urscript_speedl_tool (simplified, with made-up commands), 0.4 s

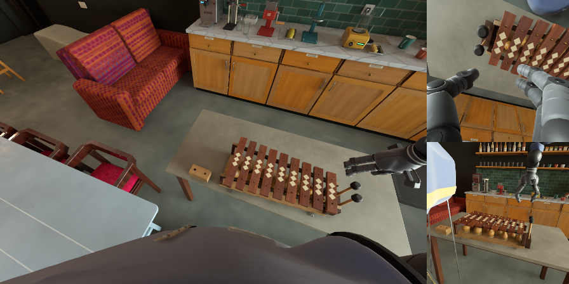R 575 573 266, 3 98 19, -99 1 11, 73, tips 0 -49 176, 15 47 178, -15 47 178. Base. Camera 929, -1 82 58, 100 1 0

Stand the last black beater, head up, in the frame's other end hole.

halt
